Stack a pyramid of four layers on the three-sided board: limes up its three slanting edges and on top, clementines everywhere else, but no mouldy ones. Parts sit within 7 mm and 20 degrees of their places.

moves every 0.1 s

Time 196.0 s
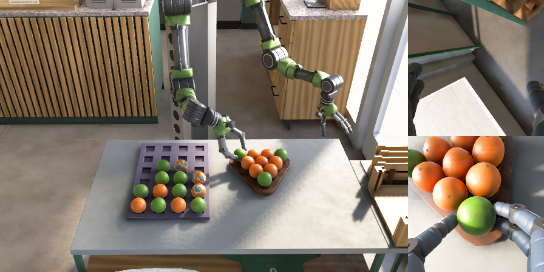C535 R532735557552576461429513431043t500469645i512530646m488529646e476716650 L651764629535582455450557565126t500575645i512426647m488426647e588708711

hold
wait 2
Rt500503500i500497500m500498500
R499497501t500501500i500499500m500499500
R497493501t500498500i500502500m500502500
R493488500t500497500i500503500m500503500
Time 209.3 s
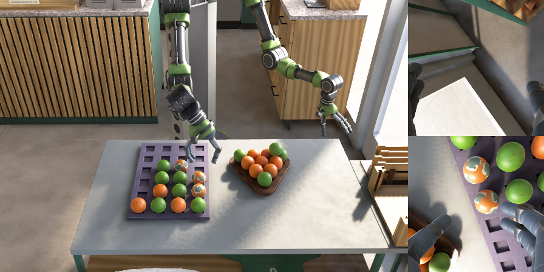C535 R495718525501599489404505528061t500460645i512539647m488538647e475697617 L651764629535582455450557565126t500575645i512426647m488426647e588708711

R430513471505519500500
R431514471506519500500
R434514473505519500500
R439514475505518500500
R449513480505516500500
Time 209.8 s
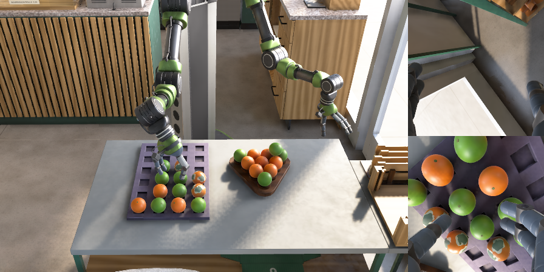C535 R471724514500600496413502549061t500460645i512539647m488538647e464688609 L651764629535582455450557565126t500575645i512426647m488426647e588708711

R459511485504514500500
R474507491
R486503496
hold
hold
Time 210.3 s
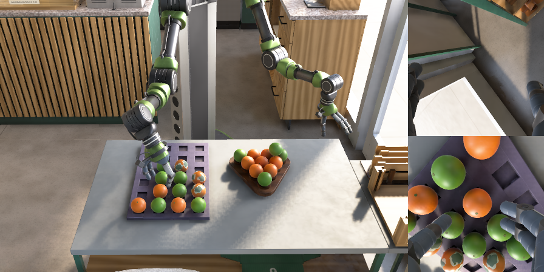C535 R460727510500600500420500560061t500460645i512539647m488538647e459683606 L651764629535582455450557565126t500575645i512426647m488426647e588708711

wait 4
R501498501
hold
hold
R501512502500501500500
R501525503
R501533504
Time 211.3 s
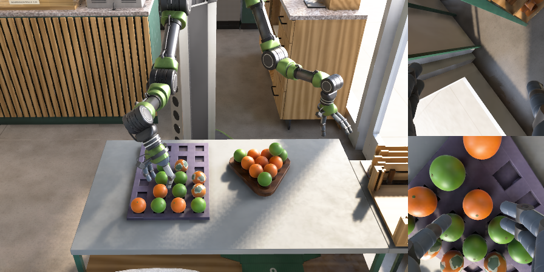C535 R460729510500600500420500560061t500460645i512539647m488538647e459684606 L651764629535582455450557565126t500575645i512426647m488426647e588708711

R500531503
R500524503
R500516502
R500508502500501500500
hold
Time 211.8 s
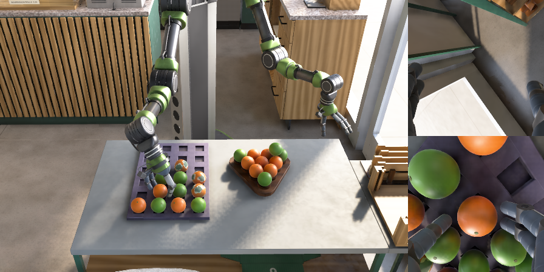C535 R461740511500600500420500561061t500460645i512539647m488538647e460685607 L651764629535582455450557565126t500575645i512426647m488426647e588708711

hold
hold
hold
Rt500505500i500495500m500495500
hold
Rt500505500i500495500m500495500
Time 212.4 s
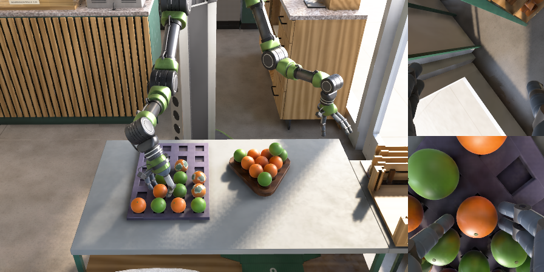C535 R461740511500600500421500561055t500463646i512536647m488535647e460685607 L651764629535582455450557565126t500575645i512426647m488426647e588708711

Rt500505500i500495500m500495500
Rt500505500i500495500m500495500
Rt500505500i500495500m500495500
Rt500501500i500500499m500495500
Rt500503499i500498499m500498499
Rt500507499i500495499m500496499
